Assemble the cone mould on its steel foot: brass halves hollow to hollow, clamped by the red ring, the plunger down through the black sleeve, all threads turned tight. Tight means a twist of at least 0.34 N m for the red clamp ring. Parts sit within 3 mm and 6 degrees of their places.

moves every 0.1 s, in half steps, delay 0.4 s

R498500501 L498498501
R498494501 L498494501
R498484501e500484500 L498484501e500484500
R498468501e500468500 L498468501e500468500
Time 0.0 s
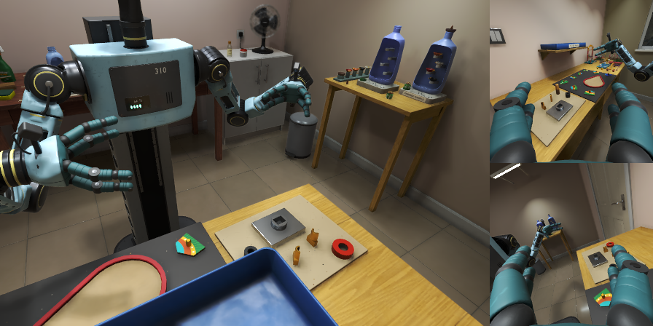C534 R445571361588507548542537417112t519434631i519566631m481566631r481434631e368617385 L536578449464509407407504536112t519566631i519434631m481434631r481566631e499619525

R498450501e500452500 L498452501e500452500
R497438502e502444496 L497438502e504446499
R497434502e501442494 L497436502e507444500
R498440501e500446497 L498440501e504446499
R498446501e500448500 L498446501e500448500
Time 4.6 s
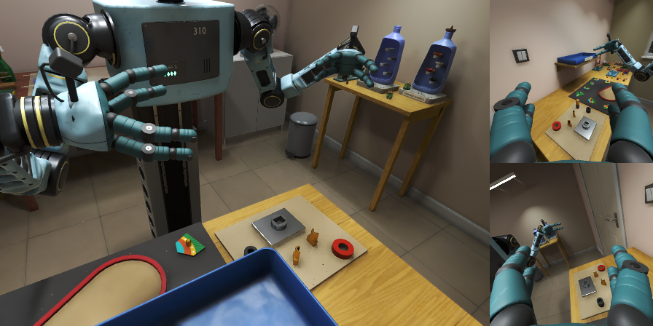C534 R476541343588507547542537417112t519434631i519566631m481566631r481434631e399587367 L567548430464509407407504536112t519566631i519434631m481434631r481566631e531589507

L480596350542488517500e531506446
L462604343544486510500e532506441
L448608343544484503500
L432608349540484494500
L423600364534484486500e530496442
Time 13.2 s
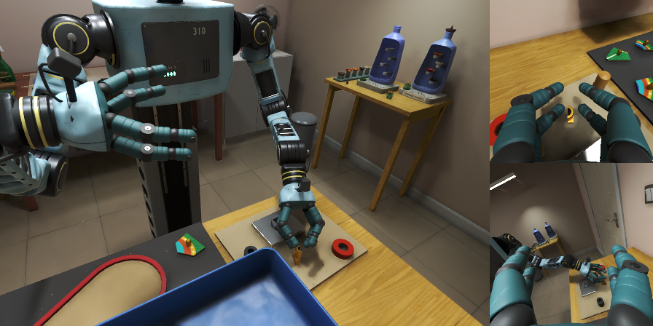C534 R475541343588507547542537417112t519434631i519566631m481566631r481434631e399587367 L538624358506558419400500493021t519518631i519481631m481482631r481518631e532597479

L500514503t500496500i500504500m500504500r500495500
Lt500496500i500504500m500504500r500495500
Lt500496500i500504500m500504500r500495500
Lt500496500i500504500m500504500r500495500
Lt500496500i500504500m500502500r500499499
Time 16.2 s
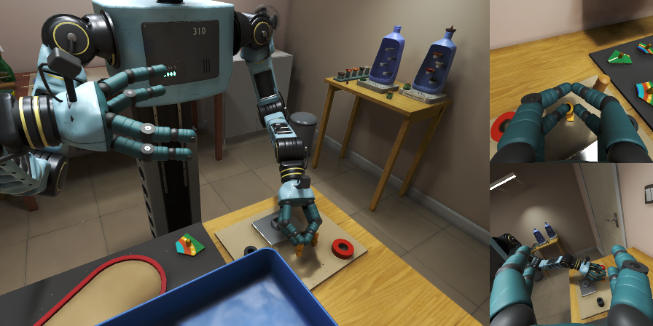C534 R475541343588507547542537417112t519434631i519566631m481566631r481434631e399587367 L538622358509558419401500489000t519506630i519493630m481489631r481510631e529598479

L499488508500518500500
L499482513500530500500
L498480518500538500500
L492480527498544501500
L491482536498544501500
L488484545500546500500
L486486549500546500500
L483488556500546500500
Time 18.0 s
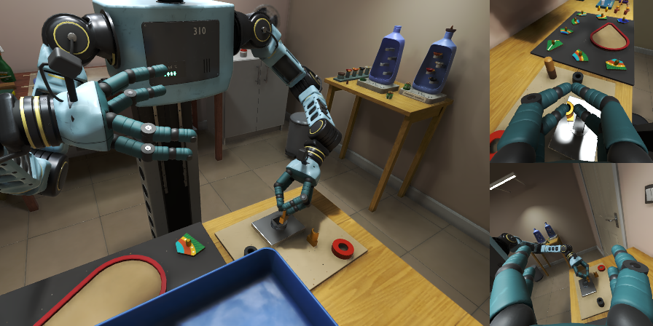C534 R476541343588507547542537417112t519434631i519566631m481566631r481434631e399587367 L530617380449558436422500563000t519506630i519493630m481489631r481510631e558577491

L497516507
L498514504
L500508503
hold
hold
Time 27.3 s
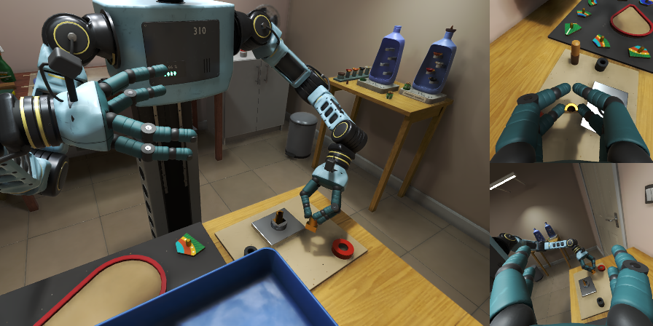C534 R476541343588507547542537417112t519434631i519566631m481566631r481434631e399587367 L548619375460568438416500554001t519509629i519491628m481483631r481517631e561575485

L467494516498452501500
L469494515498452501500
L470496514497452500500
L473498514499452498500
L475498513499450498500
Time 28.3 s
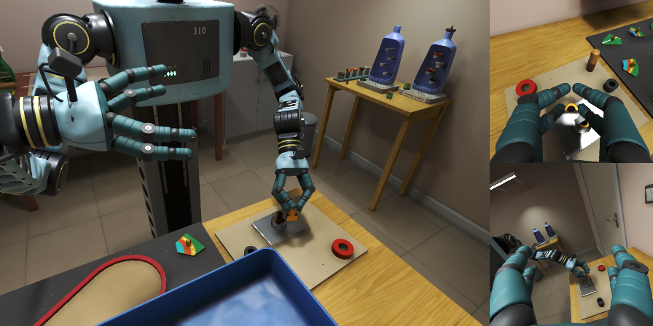C534 R476541343588507547542537417112t519434631i519566631m481566631r481434631e399587367 L536616380509566426401500487001t519509629i519491628m481483631r481517631e544587497

L488504504500466500500
L491512504500478500500
L495516503
L500514503
hold
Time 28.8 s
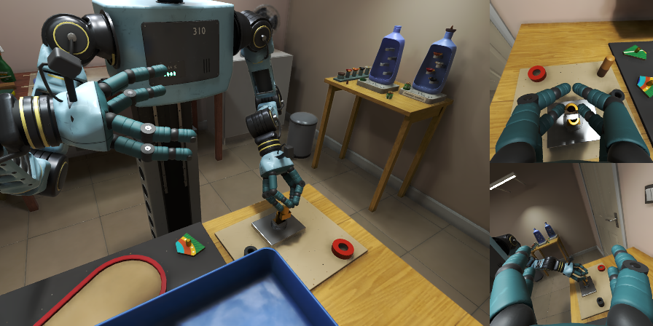C534 R476541343588507547542537417112t519434631i519566631m481566631r481434631e399587367 L533616382535565432411500454001t519509629i519491628m481483631r481517631e526597493

L500504503
L500502503
hold
hold
hold
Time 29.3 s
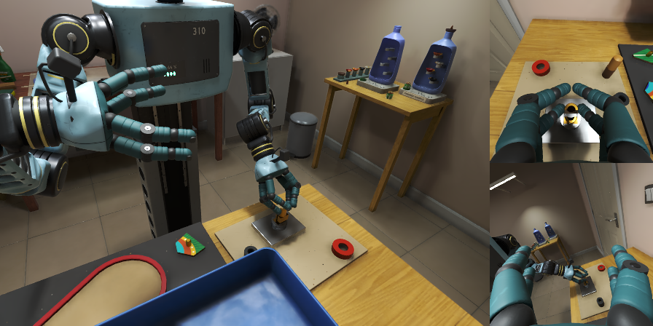C534 R475541343588507547542537417112t519434631i519566631m481566631r481434631e399587367 L533619382541565436416500446001t519509629i519491628m481483631r481517631e520598492

L496502508500502500500
L494504512500504500500
L492506513
L496506508
L498508504500502500500
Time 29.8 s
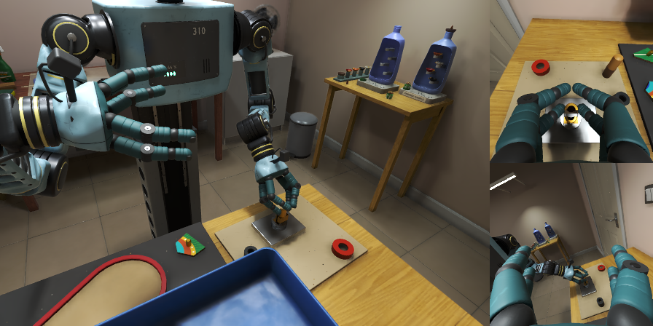C534 R475541343588507547542537417112t519434631i519566631m481566631r481434631e399587367 L532619382541565436416500446001t519509629i519491628m481483631r481517631e520598492

L500510503
L500510503
L500508503
hold
hold
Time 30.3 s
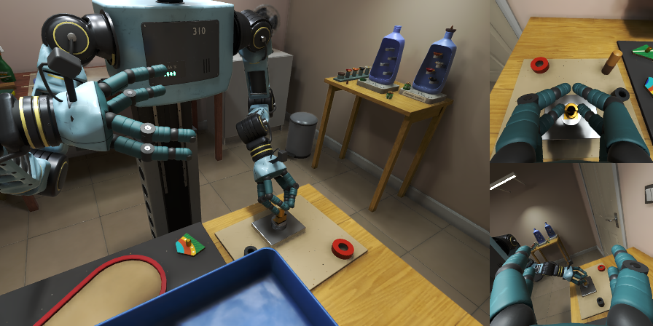C534 R475541343588507547542537417112t519434631i519566631m481566631r481434631e399587367 L532621384540565435415500447001t519509629i519491628m481483631r481517631e521598494

hold
L500506503
L500510503500498500500e504498499
L500514503
L501514502
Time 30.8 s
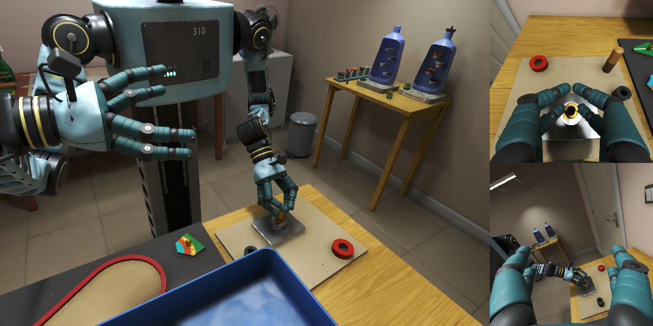C534 R475541343588507547542537417112t519434631i519566631m481566631r481434631e399587367 L531622384540565435415500448001t519509629i519491628m481483631r481517631e521598494

L501512502
L501510502m500509497
Lt500504501i500497501m500505498r500494498
L500502503t500509501i500491502m500499499r500501499
Lt500512502i500487503m500495500r500505500
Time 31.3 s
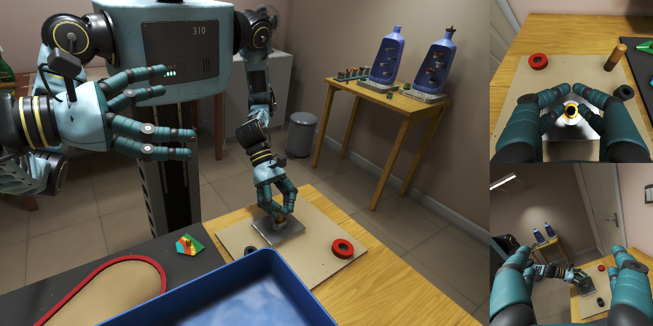C534 R475541343588507547542537417112t519434631i519566631m481566631r481434631e399587367 L532625384540565436415500447001t519509629i519491628m481483631r481516631e521597494

Lt500510501i500489502m500495500r500506500
Lm500495501r500505500
Lt500502500m500498500r500502500
hold
hold
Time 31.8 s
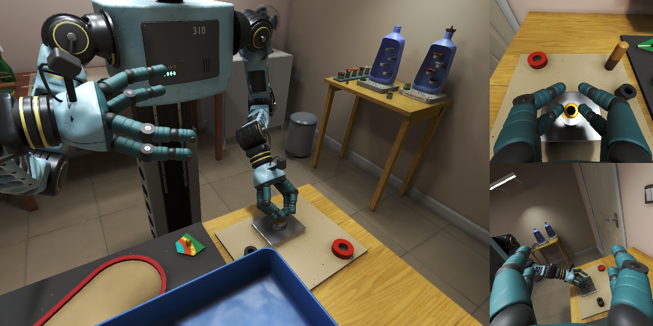C534 R475541343588507547542537417112t519434631i519566631m481566631r481434631e399587367 L532626384540565436415500447021t519519631i519482631m481480631r481519631e521597494

hold
L501482502t500512500i500488500m500488500r500512500
L501468502500502500500i500487500
L504464499504508502500
L509472499508518504500
L515480497513528508500
L521486495519536509500
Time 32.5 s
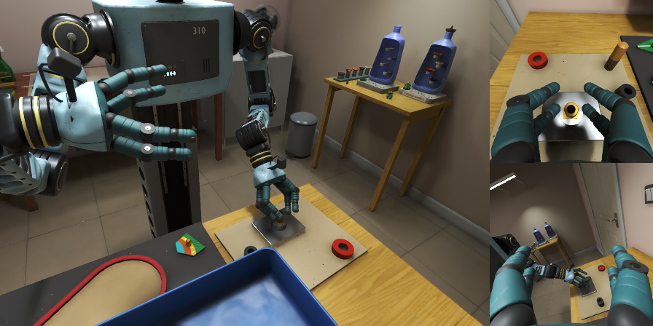C534 R475541343588507547542537417112t519434631i519566631m481566631r481434631e399587367 L532625384540565436415500447040t519529631i519473631m481472631r481528631e521597494

L527490493521540509500
L532490490522542507500e582474471
L537492486522542507500e582470467
L541492485523542505500
L547494484523542505500
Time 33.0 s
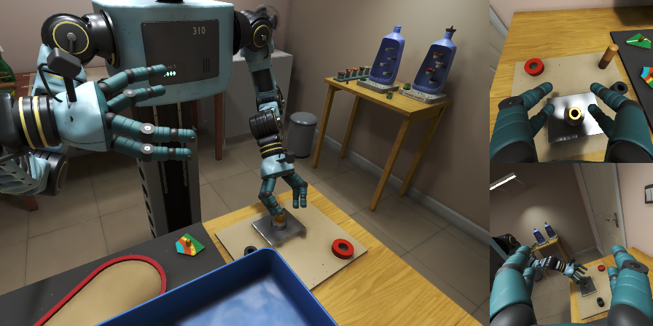C534 R475541343588507547542537417112t519434631i519566631m481566631r481434631e399587367 L534620383526572436407500462053t519534631i519465631m481466631r481534631e528596493

L551494481524542503500
L554496479523542501500
L555498478523542501500
L557502477523542498500
L559506476522542497500
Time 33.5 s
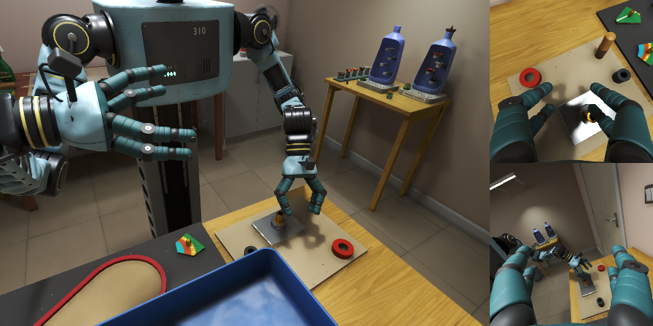C534 R476541343588507547542537417112t519434631i519566631m481566631r481434631e399587367 L542619379505583445400501492053t519534631i519465631m481466631r481534631e545590486

L559508476523540494500
L557510477523540494500
L552514480523540491500
L548518481522542489500
L542520483521542488500
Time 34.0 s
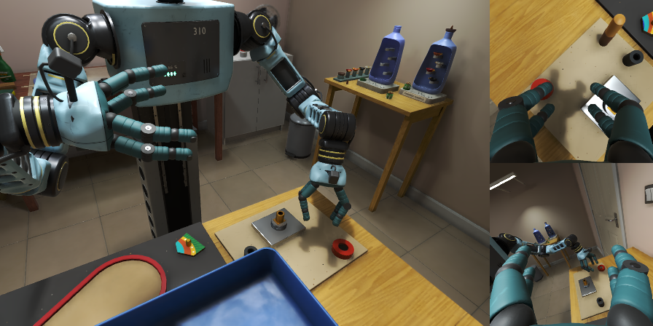C534 R476541343588507547542537417112t519434631i519566631m481566631r481434631e399587367 L554620374491592461403500524053t519534631i519465631m481466631r481534631e554583473

L537522483520542486500
L528522488518542484500
L522524489518542484500
L515522494517540483500
L509522496516540484500
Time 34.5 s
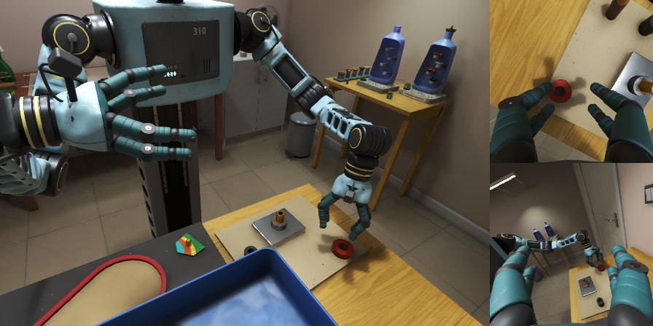C534 R476541343588507547542537417112t519434631i519566631m481566631r481434631e399587367 L565624370487597480415499552053t519534631i519465631m481466631r481534631e557577458

L506520498513536484500
L503520500510530486500
L500520500
L500518503502508496500
L498514501
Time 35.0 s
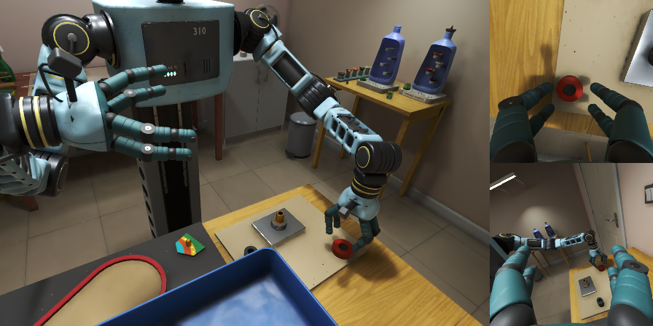C534 R476541343588507547542537417112t519434631i519566631m481566631r481434631e399587367 L569629368495600496434500575053t519534631i519465631m481466631r481534631e556572446

L500508503
hold
hold
hold
L498512501
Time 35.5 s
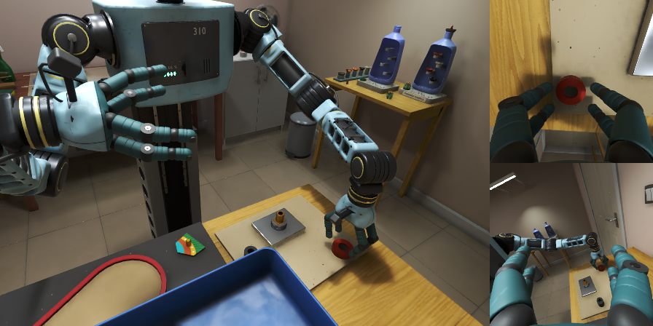C534 R476541343588507547542537417112t519434631i519566631m481566631r481434631e399587367 L570633368500600500443500582053t519534631i519465631m481466631r481534631e555572443

L500524500
L500530500
L501528502t500495500i500505500m500505500r500495500
L500520503
L498514501t500495500i500505500m500505500r500495500
Lt500495500i500505500m500505500r500495500
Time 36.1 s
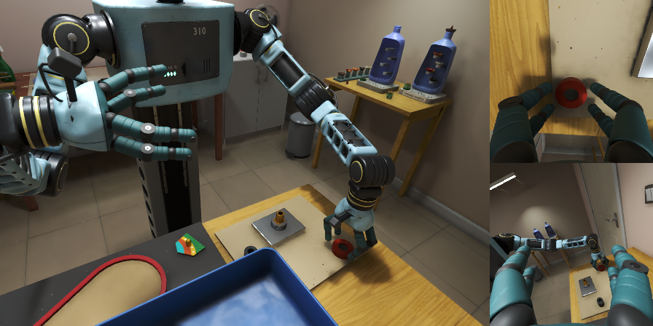C534 R475541343588507547542537417112t519434631i519566631m481566631r481434631e399587367 L570636368500600500443500582053t519534631i519465631m481466631r481534631e554572443

Lt500495500i500505500m500505500r500495500
Lt500495500i500505500m500505500r500495500
Lt500499500i500501500m500501500r500499500
Lt500492498i500513497m500513497r500487497
Lt500484495i500525491m500525491r500475491
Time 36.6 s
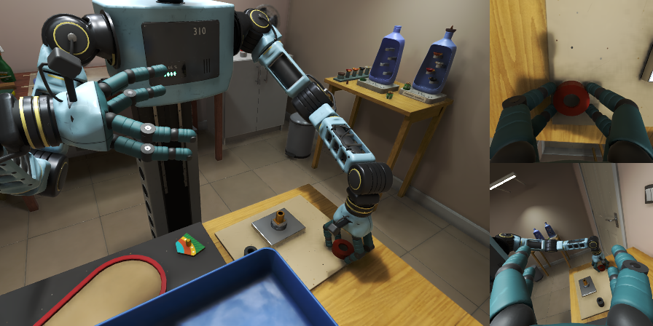C534 R475541343588507547542537417112t519434631i519566631m481566631r481434631e399587367 L570640368500600500443500582040t519528631i519471631m481472631r481528631e552573442

L500494503t500478492i500533486m500534486r500467486
L500488503t500480492m500532486
L500474503
L498466504t499481493
L498460504
L500462503
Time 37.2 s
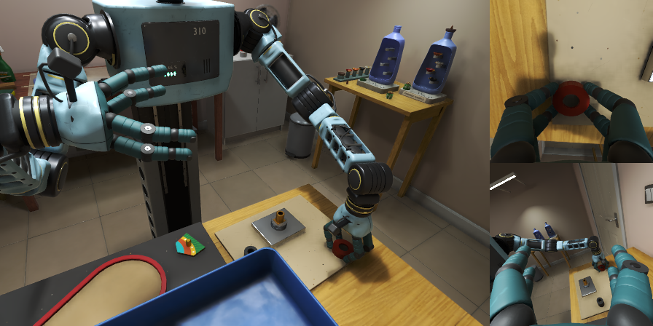C534 R476541343588507547542537417112t519434631i519566631m481566631r481434631e399587367 L570640368500600500443500582033t519524630i519475631m481475631r481525631e552573442

L500474503
hold
L500496503
hold
hold
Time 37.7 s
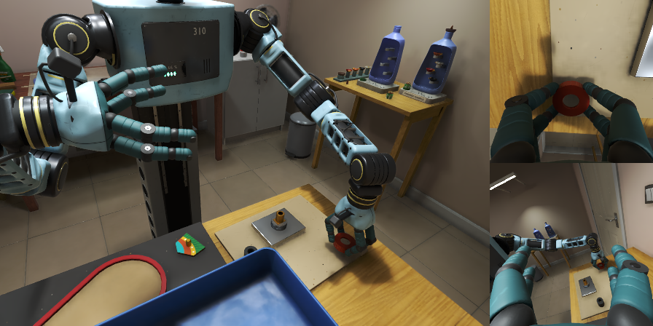C534 R475541343588507547542537417112t519434631i519566631m481566631r481434631e399587367 L570633368500600500443500582032t520523630i519475631m481475631r481524631e554572443

L495486503500492500500
L489472505499482498500
L476458512499470498500
L462456519500464500500
L442456529500460500500e507512527
L422462536501458502500
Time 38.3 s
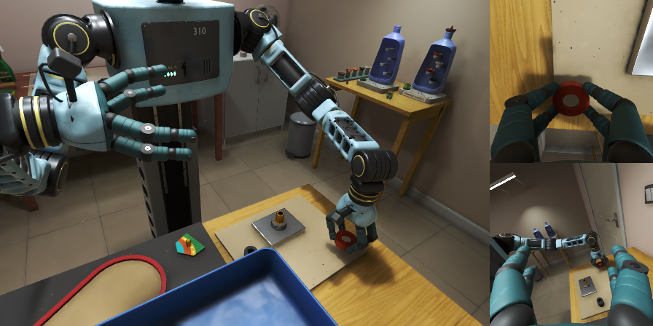C534 R476541343588507547542537417112t519434631i519566631m481566631r481434631e399587367 L570631368500600500442500581032t520523630i519475631m481475631r481524631e555572443

L405468543501456502500
L394476548501456502500
L393484549501458502500
L397492549501458502500
L411498541501458502500e484524519
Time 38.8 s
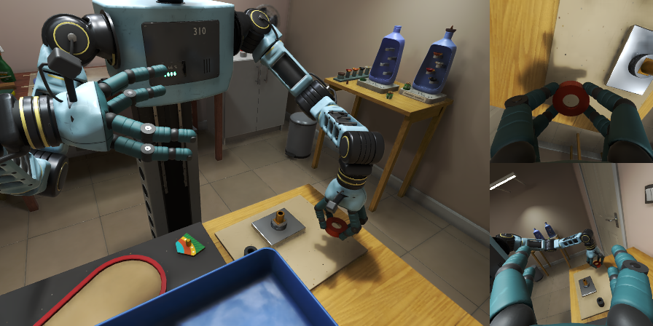C534 R476541343588507547542537417112t519434631i519566631m481566631r481434631e399587367 L561623372501600499423501564032t520523630i519475631m481475631r481524631e556574449

L425502536501458502500e490514514
L441508527501462502500e493510510
L456512521501462502500e491510509
L473510514501440502500e495506503
L489506508500412500500t498482494i501531487m501531487r501469486e501500502
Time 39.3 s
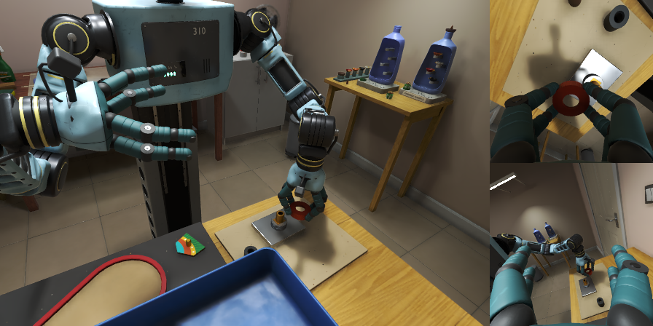C534 R475541343588507547542537417112t519434631i519566631m481566631r481434631e399587367 L539619381501600499407501537032t520523630i519475631m481475631r481524631e552581455

L496502505500388500500i501531486m501531486r501469486e497502500
L500500503500380500500i501531486m501531486r501470486
L498498501501376502500i501531487m501531487r501470487
L498498501500376500500i501531487m501531487r501470487
L498500501500376500500i502531487m501531487r501470487e460528499
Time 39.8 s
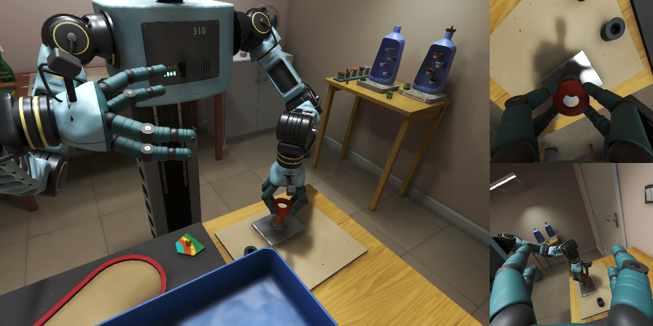C534 R475541343588507547542537417112t519434631i519566631m481566631r481434631e399587367 L530621385500600500400500498032t520523630i519475631m481475631r481524631e551583457

L498500501499384498500i502531487m502531487r502470487e433542499
L500506503500418500500i502531487m502531487r502470487e430542498
L500514503500456500500i502531487m502531487r502470487
L501514504i502531487m502531487r502470487
Li502531487m502531486r502470486
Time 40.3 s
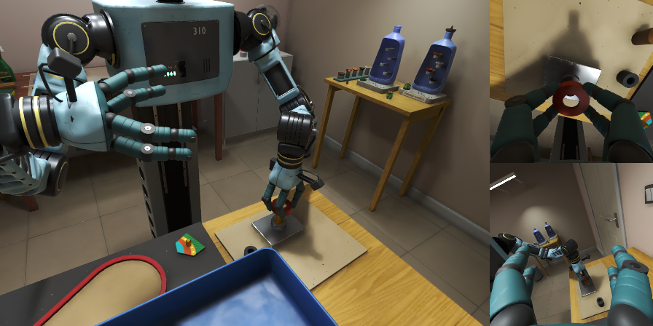C534 R475541343588507547542537417112t519434631i519566631m481566631r481434631e399587367 L530621385500600500440500420032t519523630i519475631m481475631r481524631e545587457

L500504503i502531487m502531486r502470486
Li502531487m502531486r502470486
Li502531486m502531486r502470486
Li502531486m502531486r502470486
Li502531486m502531486r502470486
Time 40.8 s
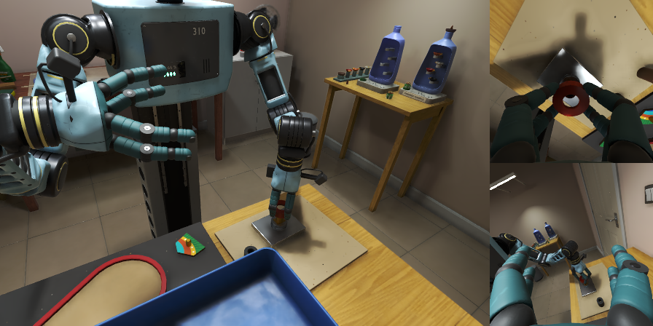C534 R475541343588507547542537417112t519434631i519566631m481566631r481434631e399587367 L530623385500600500473500404032t519523630i519475631m481475631r481524631e536593458

Li502531486m502531486r502470486
Li502531486m502531486r502470486
Li502531486m502531486r502470486
L499502506i502531486m502531486r502470486
L497506507i502531486m502531486r502470486
L497510507500498500500i502531486m502531486r502470486
L501510504i502531486m502531486r502470486
L502512503i502531486m502531486r502470486
L501512502i502531486m502531486r502470486
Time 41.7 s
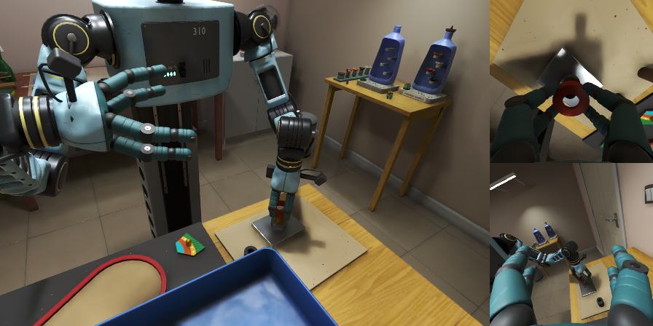C534 R475541343588507547542537417112t519434631i519566631m481566631r481434631e399587367 L530624385500600500472500404032t519523630i519475631m481475631r481524631e536593458

L500516503i502531486m502531486r502470486
L500520503i502531486m502531486r502470486
L500522503i502531486m502531486r502470486
L500522503i502531486m502531486r502470486
L500520503i502531486m502531486r502470486
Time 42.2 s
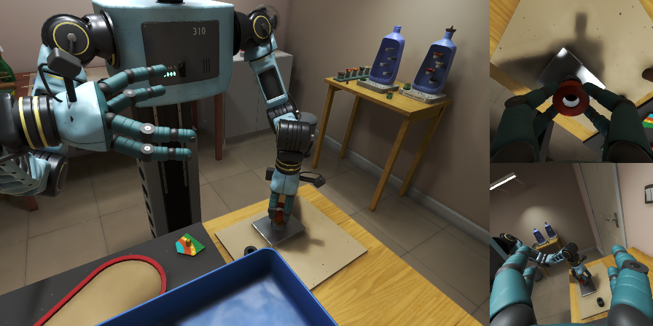C534 R475541343588507547542537417112t519434631i519566631m481566631r481434631e399587367 L530626386500600500473500404032t519523630i519475631m481475631r481524631e536593459

L500518503i502531486m502531486r502470486
L500514503i502531486m502531486r502470486
L501510502i502531486m502531486r502470486
Li502531486m502531486r502470486
L500502503i502531486m502531486r502470486
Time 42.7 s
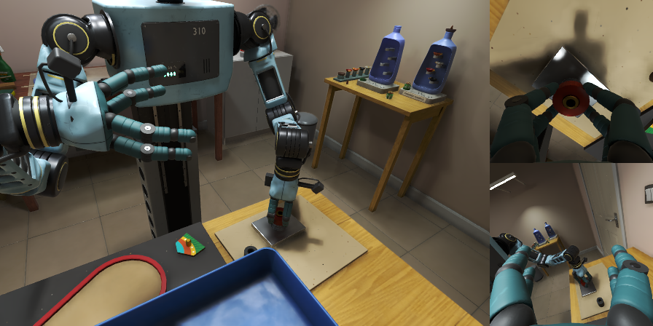C534 R475541343588507547542537417112t519434631i519566631m481566631r481434631e399587367 L530631386500600500473500404032t519523630i519475631m481475631r481524631e535594460

Li502531486m502531486r502470486
Li502531487m502531486r502470486
Li503531486m502531486r502470486
L500498503499508498500i503531486m503531486r503470486
L500498503499544498500i503531486m503531486r503470486
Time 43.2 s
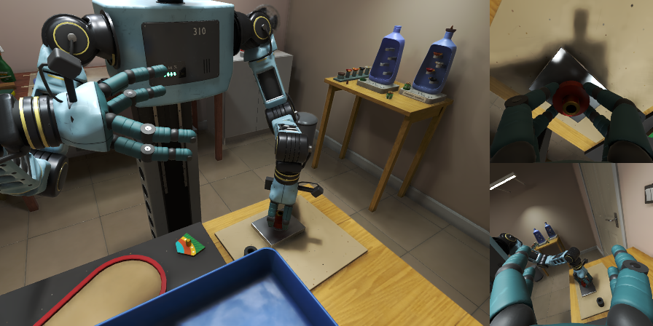C534 R476541343588507547542537417112t519434631i519566631m481566631r481434631e399587367 L530633386500600500473500404032t519524630i519475631m481475630r481524631e535594461

L498498501500586500500i503531486m503531486r503469486
L498498501500618500500i503531487m503531486r503469486
L500498503500632500500i503531486m503531486r503470486
L500498503498634501500i503531486m503531486r503470486
L500498503500634500500i503531487m503531486r503469486e550466494
L500498503500634500500i503531486m503531486r503470486
L500498503500634500500i503531486m503531486r503470486
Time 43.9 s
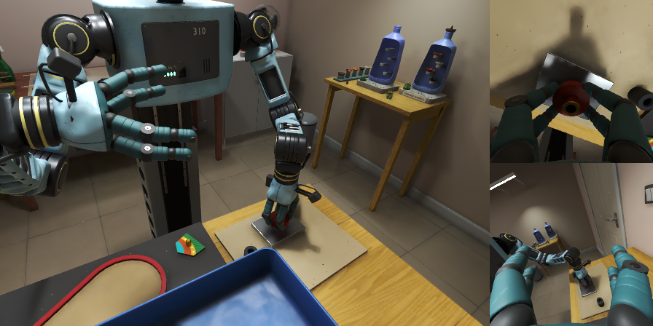C534 R476541343588507547542537417112t519434631i519566631m481566631r481434631e399587367 L530633386500600500438500421032t519524630i519475631m481475630r481524631e539592460

L500498503500634500500i503531486m503531486r503470486
L500498503500634500500i503531486m503531486r503470486
L498498501500634500500i503531486m503531486r503470486
L498498501501634502500t498482494i503531486m503531486r503470486
L498498501501634502500i503531486m503531486r503470486
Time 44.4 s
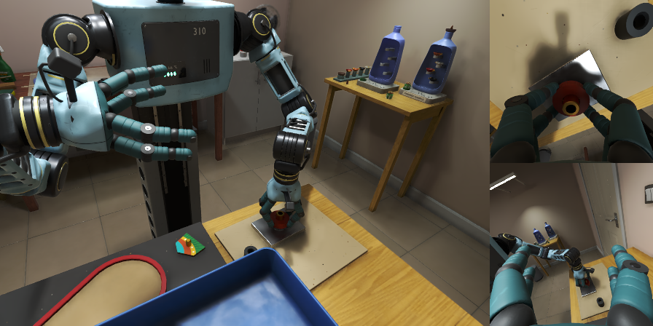C534 R476541343588507547542537417112t519434631i519566631m481566631r481434631e399587367 L530633386501600500400501509032t519524630i519475631m481475630r481524631e549586460

L498498501501634502500i503531486m503531486r503469486e528466488
L500498503500634500500i503531487m503531486r503469486
L498498501500634500500i503531487m503531486r503469486
L498498501500634500500i503530487m503531486r503469486
L498498501500634500500i503530487m503531486r503469486
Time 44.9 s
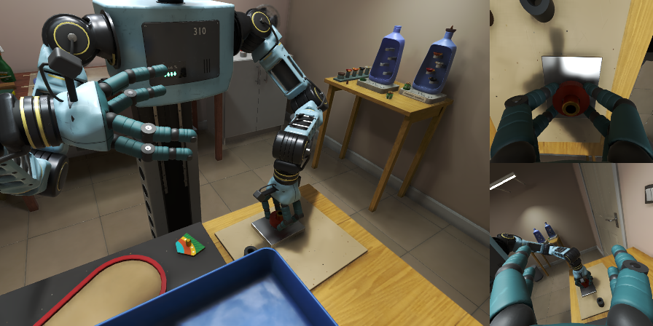C534 R476541343588507547542537417112t519434631i519566631m481566631r481434631e399587367 L530633386501600500453500588032t519524630i519475630m481475630r481524631e555579458

L498498501500634500500i503530487m503531486r503469486
L498498501500634500500i503530487m503531486r503469486
L498498501500634500500i503530487m503531486r503469486
L498498501500634500500i503530487m503531486r503469486
L498498501500634500500i503530487m503531486r503469486
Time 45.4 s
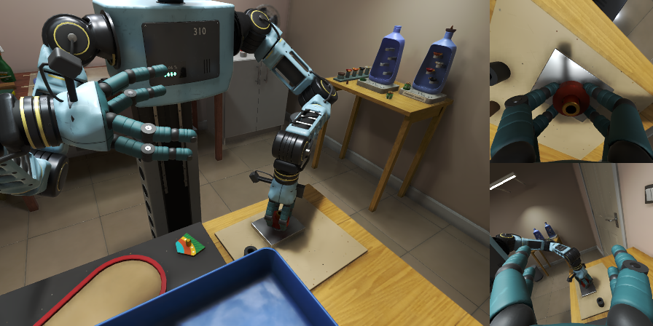C534 R476541343588507547542537417112t519434631i519566631m481566631r481434631e399587367 L530633386500600500548500588032t519524630i519475630m481475630r481524631e560573456

L498498501500634500500i503530487m503531486r503469486e511470485
L498498501500634500500i503530487m503531486r503469486
L498498501500634500500i503530487m503531486r503469486
L498498501500634500500i503530487m503531486r503469486
L498498501499634498500i503531487m503531486r503469486
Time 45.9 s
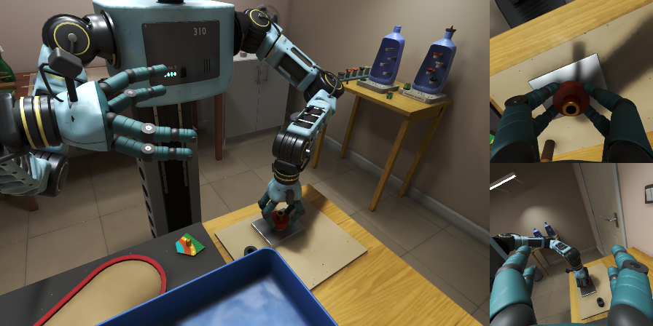C534 R476541343588507547542537417112t519434631i519566631m481566631r481434631e399587367 L530633386500600499600500508032t519524630i519475630m481475630r481524631e563568454

L498498504499634498500i503531487m503531486r503469486
L498498504499634498500i503531487m503531486r503469486
L500498503500634500500i503530487m503531486r503469486
L500498503500630500500i503530487m503531486r503469486
L500498503500600500500i503530487m503531486r503469486
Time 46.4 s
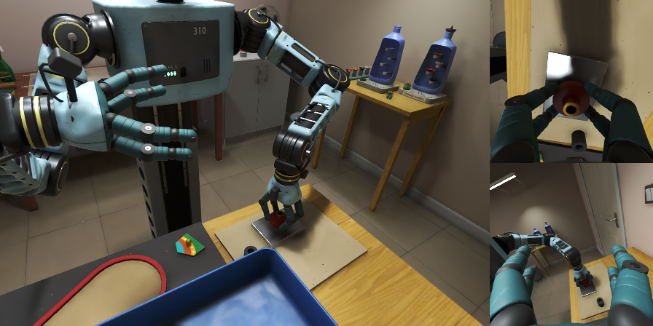C534 R476541343588507547542537417112t519434631i519566631m481566631r481434631e399587367 L530634386500600500562500421033t519524630i519475631m481475630r481524631e565562452

L500498503500566500500t499486496i503524491m503524491r503476491
L500498503500532500500t500495499i501508498m501508498r501492498
Lt500501500i500499500m500499500r500501500
Lt500503500i500497500m500497500r500503500
Lt499505500i500495500m500495500r500504500
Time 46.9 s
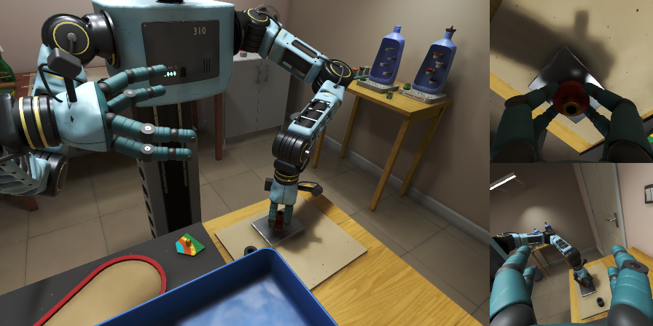C534 R475541343588507547542537417112t519434631i519566631m481566631r481434631e399587367 L530634386500600500473500404033t519524630i519475630m481475630r481524631e566559450

hold
hold
Lt500501500r500502500
Lt500501500r500502500
Lm500499500
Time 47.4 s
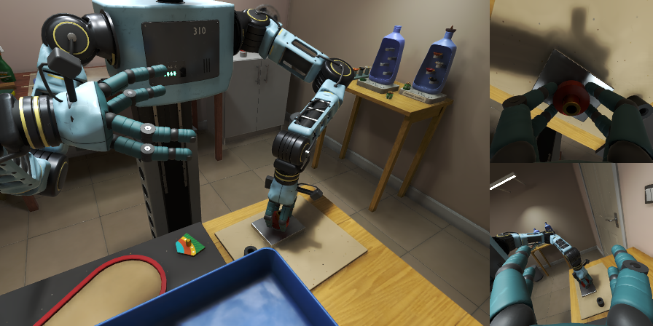C534 R475541343588507547542537417112t519434631i519566631m481566631r481434631e399587367 L530634386500600500459500409040t519528630i519472631m481472631r481528631e566558450

Lt500501500i500499500
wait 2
L498500501500456500500
L498500501500412500500t500501501
L500500503500376500500e495514503
L500498503500368500500r500501500
L500498503500366500500
L498498501500366500500
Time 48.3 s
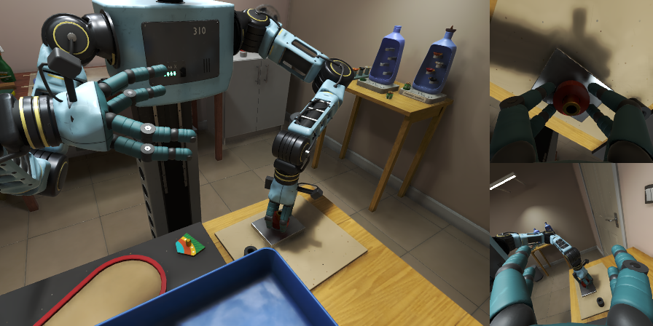C534 R475541343588507547542537417112t519434631i519566631m481566631r481434631e399587367 L530634386500600500470500404046t519531630i519469631m481469630r481531631e566558450

L498500501500364500500
L500500503500364500500
L501500502500364500500
L500498503500366500500
L501498502500366500500
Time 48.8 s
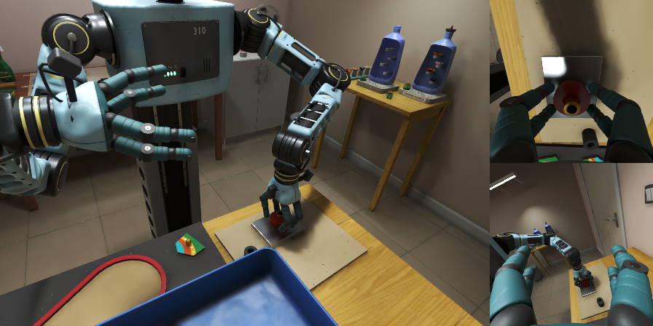C534 R475541343588507547542537417112t519434631i519566631m481566631r481434631e399587367 L530633386500600500562500422047t519532631i519469631m481469630r481532631e565562452

L498498501500366500500
L500500503500366500500e489520505
L498500501500366500500
L500500503500366500500
L498500501500364500500
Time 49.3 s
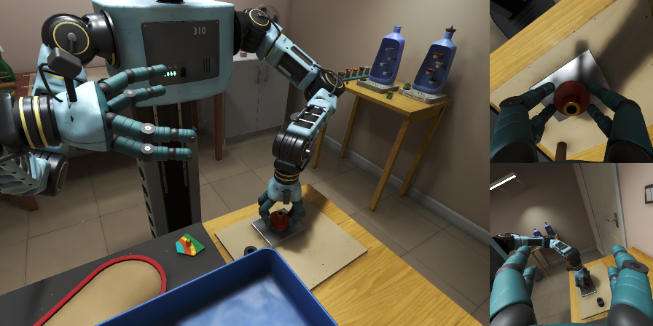C534 R475541343588507547542537417112t519434631i519566631m481566631r481434631e399587367 L530633386500600500600500510047t519532631i519469631m481469630r481532631e563567454

L500500503500364500500
L500500503500366500500
L501498502500366500500
L498498501500366500500
L498498501500366500500e479526505
